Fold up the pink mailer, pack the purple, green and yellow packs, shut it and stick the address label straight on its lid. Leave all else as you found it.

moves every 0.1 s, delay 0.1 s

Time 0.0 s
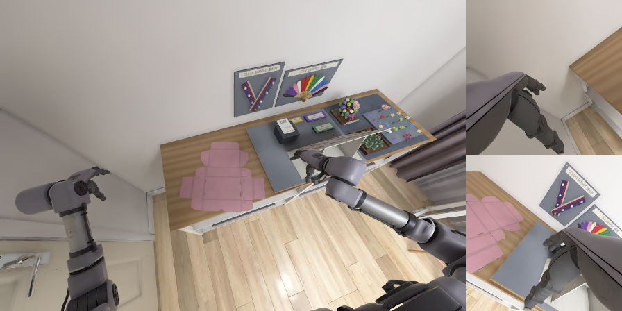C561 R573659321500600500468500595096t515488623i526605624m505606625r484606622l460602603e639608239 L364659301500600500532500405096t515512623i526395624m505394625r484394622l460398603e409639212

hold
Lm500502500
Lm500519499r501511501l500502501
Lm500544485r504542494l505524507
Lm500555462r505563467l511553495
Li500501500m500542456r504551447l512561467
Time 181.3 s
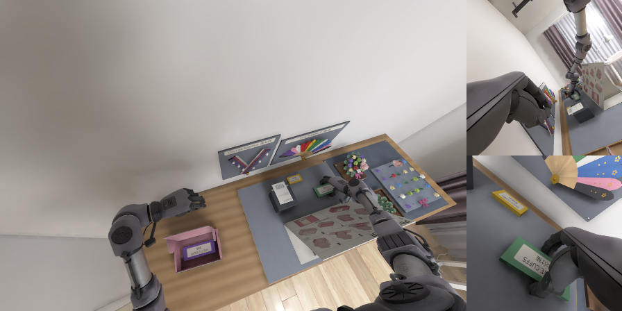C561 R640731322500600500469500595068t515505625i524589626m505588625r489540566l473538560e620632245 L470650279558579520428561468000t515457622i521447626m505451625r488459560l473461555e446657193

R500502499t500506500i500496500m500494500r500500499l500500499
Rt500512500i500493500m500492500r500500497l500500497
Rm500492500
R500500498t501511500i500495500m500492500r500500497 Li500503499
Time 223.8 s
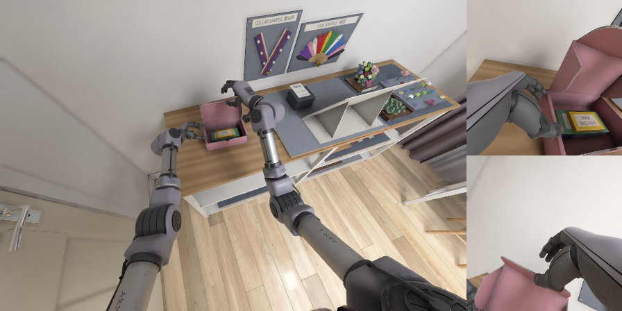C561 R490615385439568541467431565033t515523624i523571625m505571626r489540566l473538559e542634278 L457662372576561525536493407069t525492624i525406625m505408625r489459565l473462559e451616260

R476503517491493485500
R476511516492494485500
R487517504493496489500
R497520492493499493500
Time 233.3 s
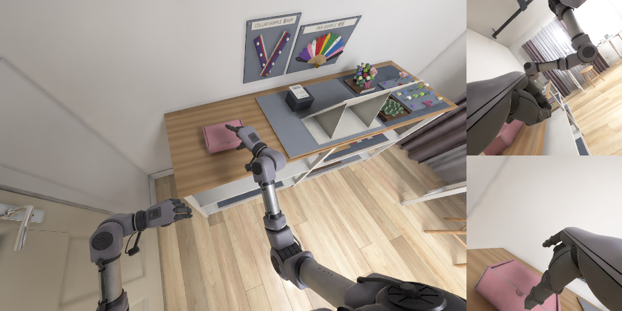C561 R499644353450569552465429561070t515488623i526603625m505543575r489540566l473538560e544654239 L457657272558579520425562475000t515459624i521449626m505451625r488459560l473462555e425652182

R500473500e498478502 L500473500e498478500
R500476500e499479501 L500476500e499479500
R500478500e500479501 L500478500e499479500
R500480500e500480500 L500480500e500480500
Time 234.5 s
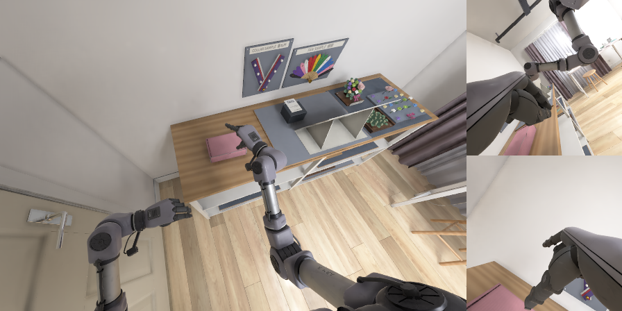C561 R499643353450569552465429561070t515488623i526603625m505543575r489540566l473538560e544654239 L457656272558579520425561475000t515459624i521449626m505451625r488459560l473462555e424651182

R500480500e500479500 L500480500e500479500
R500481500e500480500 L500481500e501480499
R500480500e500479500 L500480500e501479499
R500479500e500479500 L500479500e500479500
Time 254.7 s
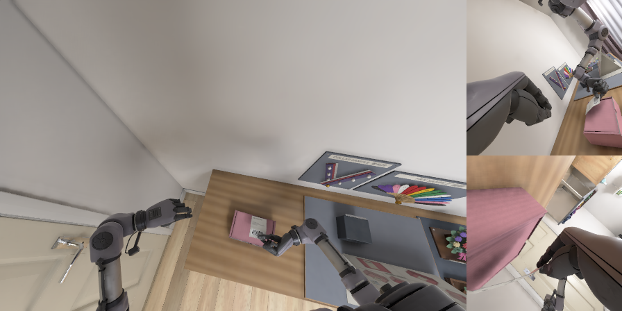C561 R530706255407504535467527410000t510543624i520546624m505545562r488543556l472541551e604643200 L457657272558579520425561475000t515459624i521449626m505451625r488458560l473462555e425652182

R500508500
R499510500
R500509499499500500500
R500509498496500501500t506513496i499493497
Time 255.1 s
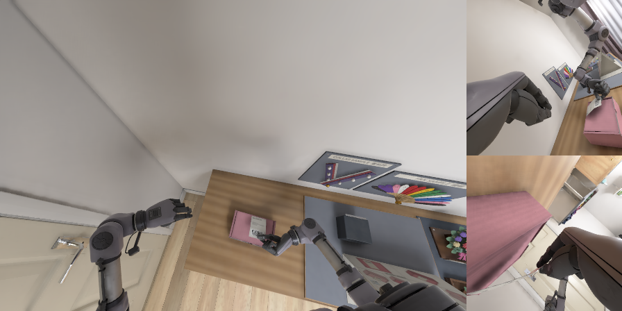C561 R530709255407504536467526410000t510543624i520546624m505545562r488543556l472541551e602645201 L457657272558579520425561475000t515459624i521449626m505451625r488458560l473462555e425652182

R500508497493500502500
R499508497491500502500
R499508497491499502500
R499508498491500502500
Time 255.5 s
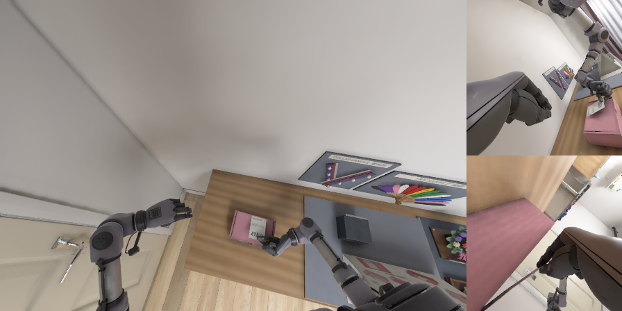C561 R530713253406505535466516407000t511543624i520546624m505545562r488543556l472541551e599647203 L457657272558579520425561475000t515459624i521449626m505451625r488458560l473462555e425652182

R499507498492500502500
R500504499495500501500
hold
hold
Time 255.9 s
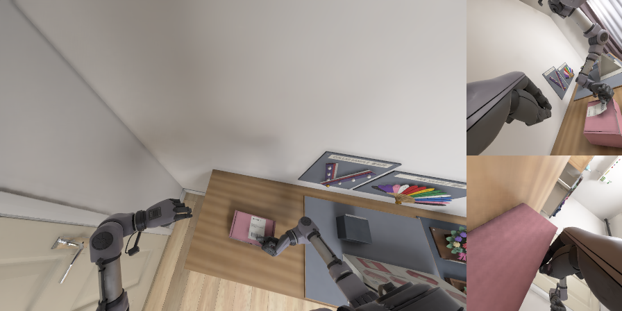C561 R530715253406506534466506406000t511543624i520546624m505545562r488543556l472541551e596649206 L457657272558579520425561475000t515459624i521449626m505451625r488458560l473462555e425652182

hold
Rt505510497i500495498
Rt502503499i500498499
Rt500499500i500501500
hold
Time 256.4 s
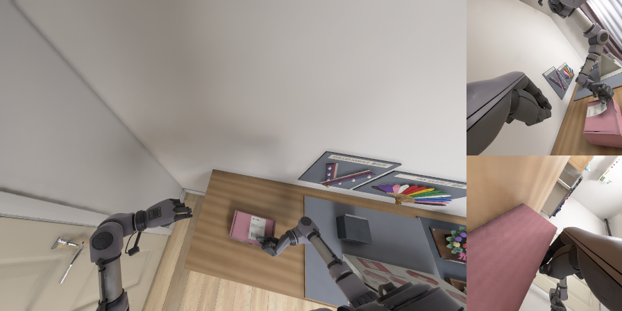C561 R530715253406506534466506406000t510542624i520546624m505545562r488543556l472541551e597649206 L457657272558579520425561475000t515459624i521449626m505451625r488458560l473462555e425652182

Ri500502501
Rt501500500i500503501
Rt501498500i500505502
Rt503493500i501512502m500499503r500499503l500499502
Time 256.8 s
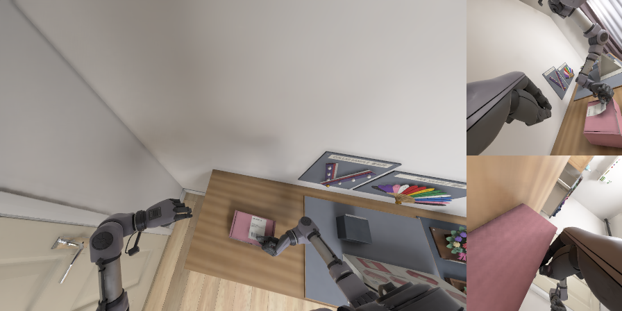C561 R530715253406506534466506406000t510540624i520547624m505545562r488543556l472541551e597649206 L457657272558579520425561475000t515459624i521449626m505451625r488458560l473462555e425652182

Rt505489499i502519502m500499506r500498506l500499504
Rt504488500i502523500r500497507l500499504
Rt502489500i502524496m500500506r500499505l500499504
Rt501490500i502521495m500500506r500500504l500499504
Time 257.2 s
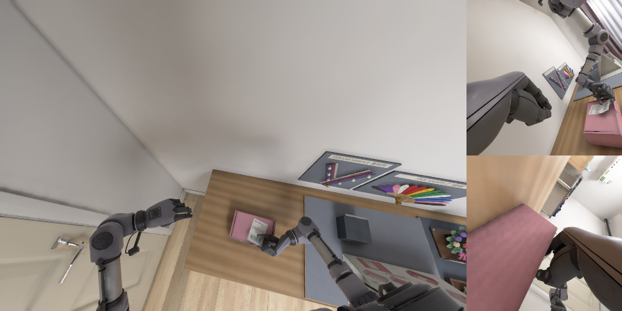C561 R530715253406506534466506406007t514531624i522563627m505544567r489541562l472539555e597649206 L457657272558579520425561475000t515459624i521449626m505451625r488458560l473462555e425652182

Rt500495500m500500505l500499503
Ri500506499m500500503r500500502l500499502
Rt500501500i500499501l500499501
Ri499495502
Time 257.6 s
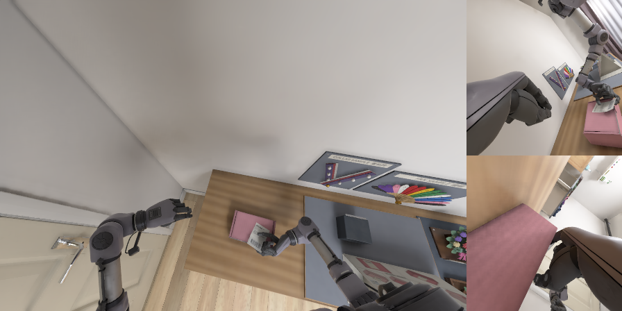C561 R530715253406506534466506406026t515522624i524583622m505544573r489541566l473538559e597649206 L457657272558579520425561475000t515459624i521449626m505451625r488458560l473462555e425652182

Ri499493502
Ri499492502
Ri499492501
Ri499493501
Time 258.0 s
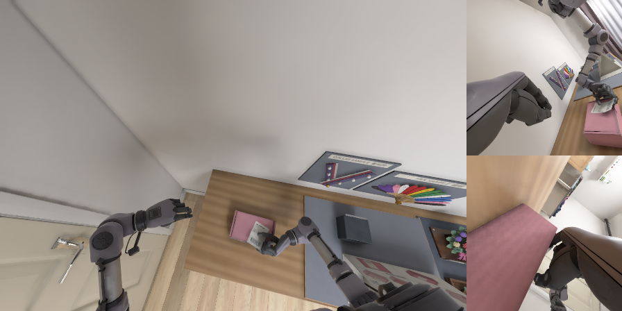C561 R530715253406506534466506406021t515523624i523576625m505544574r489540566l473538559e597649206 L457657272558579520425561475000t515459624i521449626m505451625r488458560l473462555e425652182

Ri499495500
Ri499496500
hold
hold
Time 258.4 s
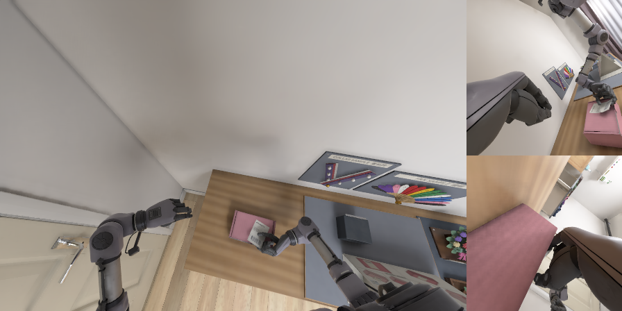C561 R530715253406506534466506406017t515524624i522568625m505544574r489540566l473538559e597649206 L457657272558579520425561475000t515459624i521449626m505451625r488458560l473462555e425652182

Ri500500501
hold
hold
Ri500501500
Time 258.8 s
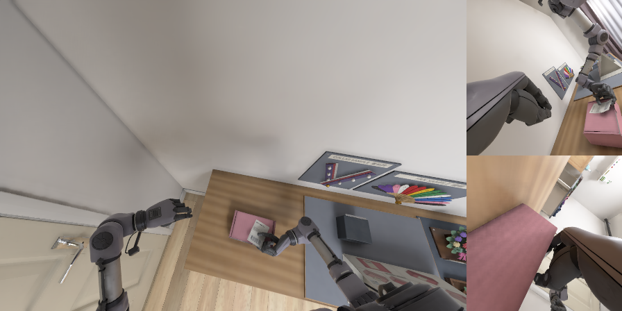C561 R530715253406506534466506406017t515524624i522568626m505544574r489540566l473538559e597649206 L457657272558579520425561475000t515459624i521449626m505451625r488458560l473462555e425652182

hold
Rt500503500i500497499
Rt500505500i500498499
hold
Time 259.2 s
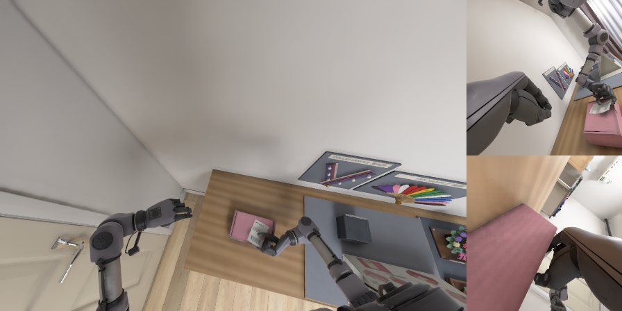C561 R530715253406506534466506406017t515524624i522568626m505544574r489540566l473538559e597649206 L457657272558579520425561475000t515459624i521449626m505451625r488458560l473462555e425652182

Rt500504500
Rt500504500i500501500
hold
Rt500503500i500501500
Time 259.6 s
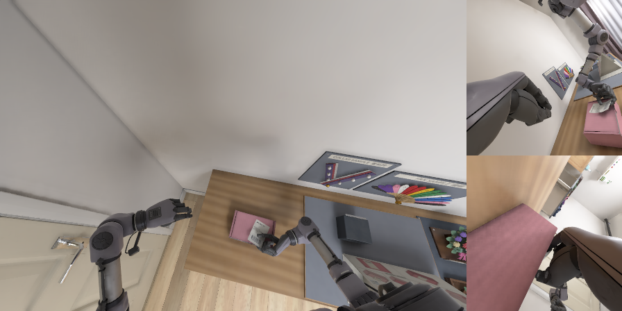C561 R530715253406506534466506406010t515530624i522567625m505544574r489540566l473538559e597649206 L457657272558579520425561475000t515459624i521449626m505451625r488458560l473462555e425652182

Rt500504500i500501500
hold
Rt500504500i500501500
Rt500503500i500501500
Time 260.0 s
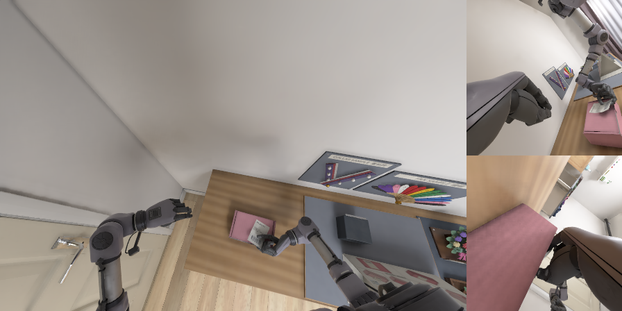C561 R530715253406506534466506406006t515534624i522568625m505544574r489540566l473538559e597649206 L457657272558579520425561475000t515459624i521449626m505451625r488458560l473462555e425652182

Rt500503500
Rt500503500i500501500
Rt500503500
Rt500503500i500501500
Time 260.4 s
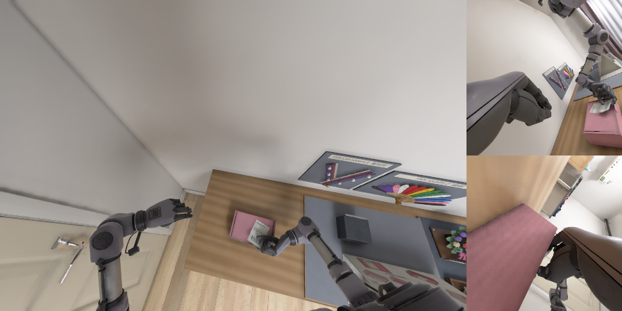C561 R530715253406506534466506406003t515538624i522569625m505544574r489540566l473538559e597649206 L457657272558579520425561475000t515459624i521449626m505451625r488458560l473462555e425652182

Rt500503500
Rt500503500i500501500
Rt500500499i500499500
Rt500505498i499493499m500500499r500500499l500500499
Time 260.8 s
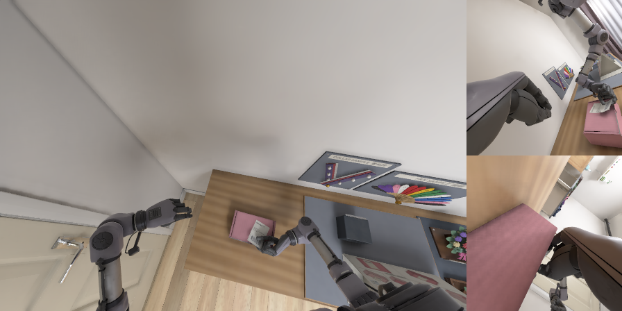C561 R530715253406506534466506406000t515541624i523570625m505544574r489540566l473538559e597649206 L457657272558579520425561475000t515459624i521449626m505451625r488458560l473462555e425652182

Rt501510496i499488497m500500497r500500497l500500497
Rt501512496i499487497
Rm500500497r500500497
Rt501502500i500499500m500500497r500500497l500500498
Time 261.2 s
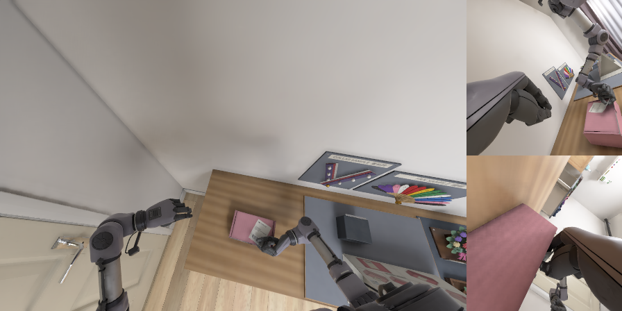C561 R530715253406506534466506406000t515549621i522560623m505544571r489540563l473538556e597649206 L457657272558579520425561475000t515459624i521449626m505451625r488458560l473462555e425652182

Rt501499501i500502501m500500497l500500498
R500497500503500500500m500500497r500500497l500500498
R500492501508500498500i500500501m500500497l500501498
R500488502511500497500t500501500i500499500m500500497r500501498
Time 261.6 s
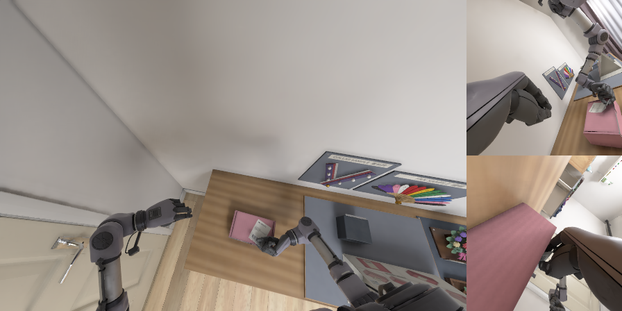C561 R530715253406506534466508406000t516548622i522561624m505544568r489540560l473538555e597648206 L457657272558579520425561475000t515459624i521449626m505451625r488458560l473462555e425652182

R500485503510500497500
R501483503510500498500m500501499r500501499l500501499
R501481503509500498500
R500485502507500498500
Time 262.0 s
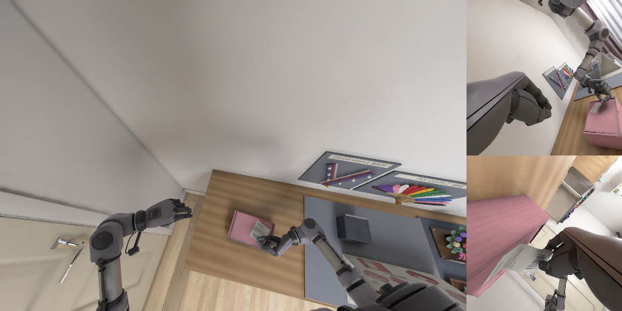C561 R530708254406504535467526409000t515548622i522560624m505544565r488542558l473539553e602645201 L457657272558579520425562475000t515459624i521449626m505451625r488458560l473462555e425652182

R500493501t500503499i500498499
R500498500i500497499m500500499r500501499
Rt501504499i500495499r500501498l500501499
Rt501504498i500494498m500500499
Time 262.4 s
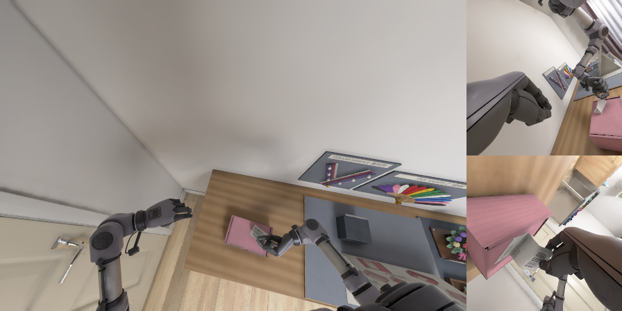C561 R530705255407504535467530410000t515550622i522561624m505545564r488542558l472539552e605642199 L457657272558579520425561475000t515459624i521449626m505451625r488458560l473462555e425652182

R500500501t501506497i499492497
R499500502t501507497i499491497m500501499l500500499 B499500499
R498500503 B497500499
R498500503 B496499498
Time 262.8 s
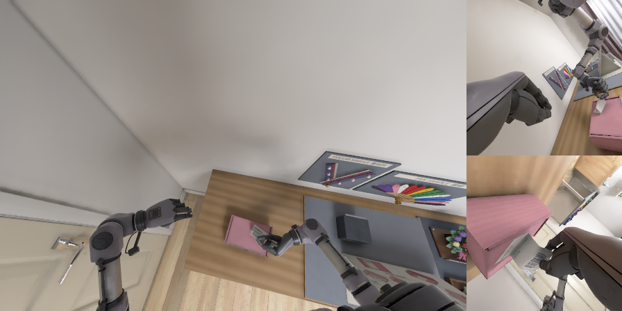C561 R530705255407504535467530410000t515550622i522560624m505545563r488543556l472540551e605643200 L457657272558579520425561475000t515459624i521449626m505451625r488458560l473462555e425652182

R497500504500499500500 B495499498
R496500506t501508497 B494499497
R494500507 B493499497
R494499507500499500500 B492498496
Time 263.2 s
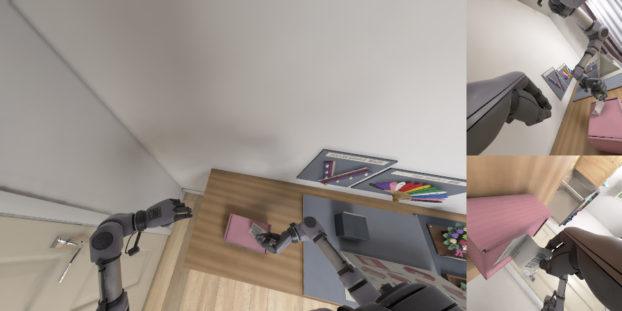C561 R528705257406504534468530410000t515551622i522560624m505545563r488543556l472540551e603644201 L457657272558579520425561475000t515459624i521449626m505451625r488458560l473462555e425652182

R493499509 B491498495
R493500510t502507497 B490498495
R492500510500499500500 B489498495
R491500511 B488498494
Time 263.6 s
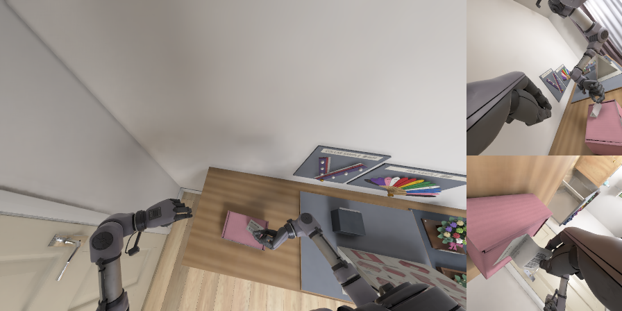C561 R525705261406504533469530410000t515551622i522560624m505545563r488543556l472540551e600646204 L457657272558579520425561475000t515459624i521449626m505451625r488458560l473462555e425652183

R490500512500499500500 B488497494
R490500513500498500500 B487497494
R490500513 B486497493
R488500514500499500500 B485497492
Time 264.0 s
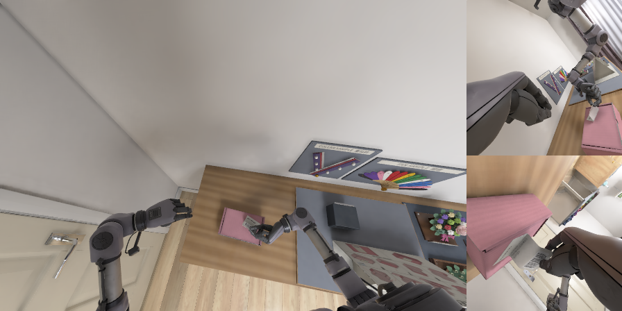C561 R521705266405503531471530409000t515551622i522560624m505545563r488543556l472540551e595649208 L457657272558579520425561475000t515459624i521449626m505451625r488458560l473462555e425652183

R489500513500499500500 B485497492
R488499516501498500500 B484497493
R488500514500498499500 B484497493
R487499515 B483497492
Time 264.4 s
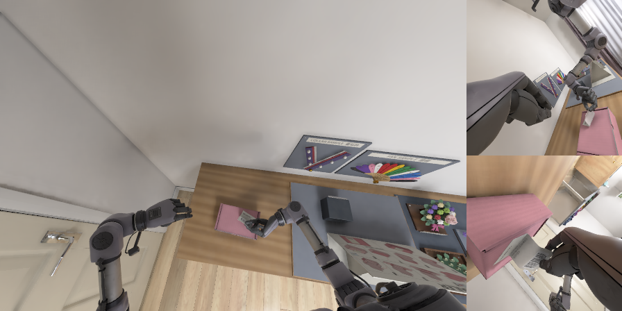C561 R516705272404503529473530408000t515551622i522560624m505545563r488543556l472540551e589653213 L457657272558579520425561475000t515459624i521449626m505451625r488458560l473462555e425652183

R487500515500499500500 B483497491
R487500515500498500500 B483497492
R486500516500498500500 B483497492
R487499515 B484497492
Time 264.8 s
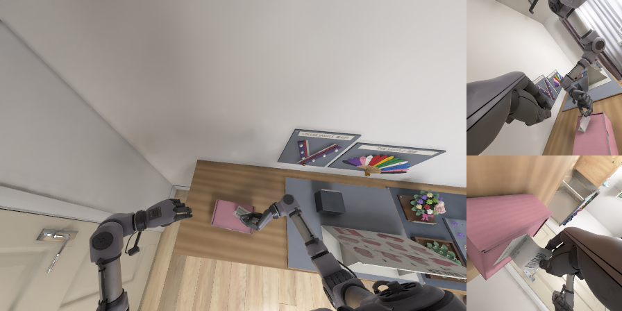C561 R511705278404504527475530408000t515551622i522560624m505545563r488543556l472540551e583655218 L457657272558579520425561475000t515459624i521449626m505451625r488458560l473462555e425652182

R487500514500498500500 B484496492
R487500514 B484496492
R487499514500499500500 B484497492
R487500513500499499500 B484497492
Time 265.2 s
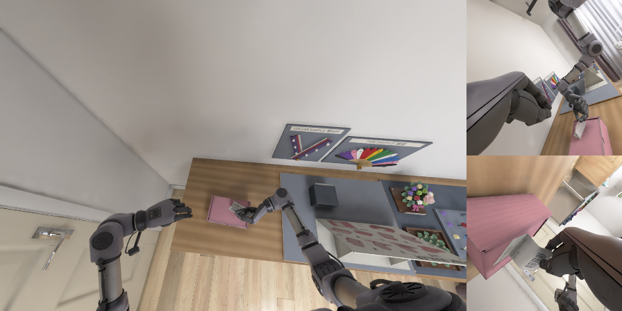C561 R504705285403503524478530407000t515551622i522560624m505545563r488543556l472540551e575656226 L457657272558579520425561475000t515459624i521449626m505451625r488458560l473462555e425652183

R487500513500498499500 B485497493
R488500513 B486497493
R488499512500499500500 B486497493
R489500510500499500500 B487498493
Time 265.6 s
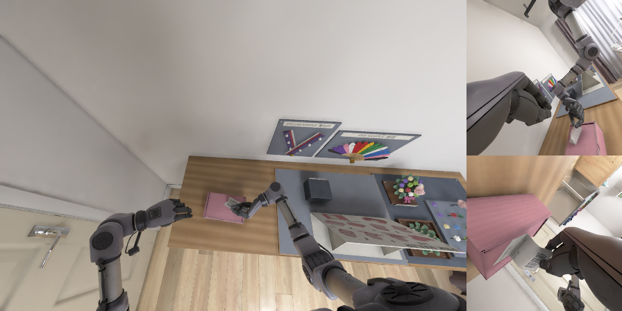C561 R499705290403504522480530407000t515551622i522560624m505545563r488543556l472540551e570657231 L457657272558579520425561475000t515459624i521449626m505451625r488458560l473462555e425652182

R490500511501499500500 B488498494
R490500510500499500500 B489498495
R492499509500499500500 B489498495
R492499509500499500500 B490498495
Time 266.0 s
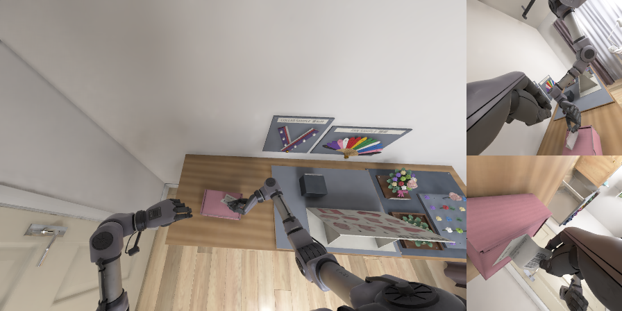C561 R495705294402504521481530406000t515551622i522560624m505545563r488543556l472540551e565656237 L457657272558579520425561475000t515459624i521449626m505451625r488458560l473462555e425652182

R493500507 B492498496
R493500507500499500500 B493498497
R494500505 B493499497
R496500504 B494499497
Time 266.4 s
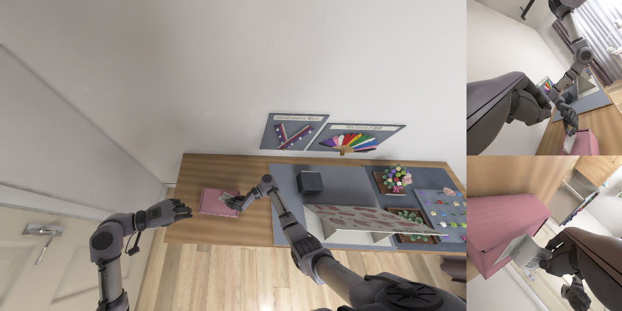C561 R491705297402503519483530406000t515551622i522560624m505545563r488543556l472540551e561656242 L457657272558579520425561475000t515459624i521449626m505451625r488458560l473462555e425652182

R497500503 B496499498
R498499503 B498499499
R498499502 B499500499
hold
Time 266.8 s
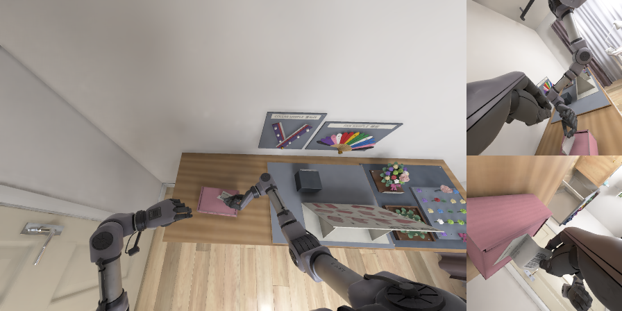C561 R490705299402504519483530406000t515551622i522560624m505545563r488543556l472540551e560655243 L457657272558579520425561475000t515459624i521449626m505451625r488458560l473462555e425652182

hold
R500500500
hold
hold
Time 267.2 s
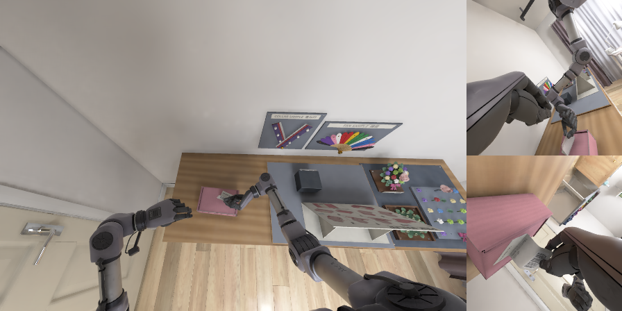C561 R490705299402504519483530406000t515551622i522560624m505545563r488543556l472540551e560655243 L457657272558579520425561475000t515459624i521449626m505451625r488458560l473462555e425652182

L503517511498495498500
L506535521496491495500t501497499i500501499m500499500r500501502l500500501
L508543526495489494500t500502500i500495500m500495500r500501504l500501503
L506542526495489495500t500501500i500498499m500496500r500501505l500501504
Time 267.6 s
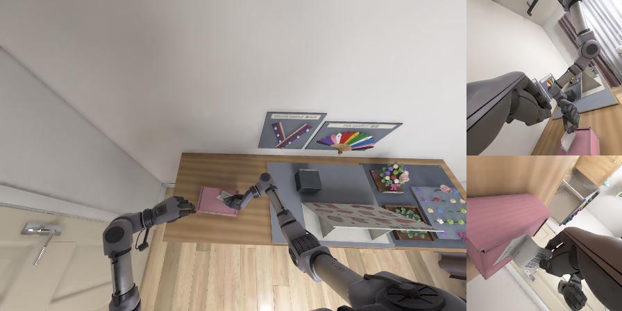C561 R490705299402504519483530406000t515551622i522560624m505545563r488543556l472540551e560655243 L458665276560577522430563468000t515459624i521449626m505451625r488459561l473462555e431654184

L506542526495489495500t500504500i500496500m500494500
L507541525495489495500t500502500i500499500m500497500l500500502
L506541525495489495500t500505500i500495500m500495500
L506541525495489495500t500502500i500498500m500498500
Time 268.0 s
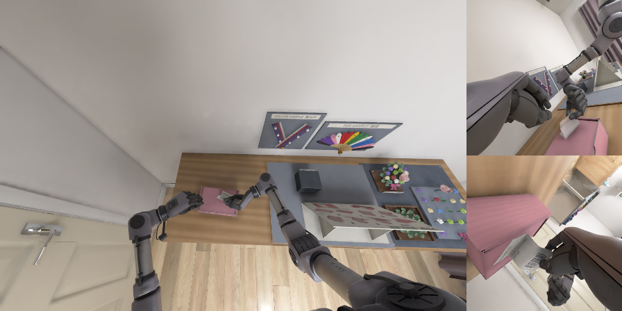C561 R490705299402504519483530406000t515551622i522560624m505545563r488543556l472540551e560655243 L461685289563573526443566451002t515462624i521445625m505444625r489460566l473462559e442656192

L507542524496489495500t500504500i500495500m500496500
L508542521497491496500i500497500
L511544516498494498500
L514542511
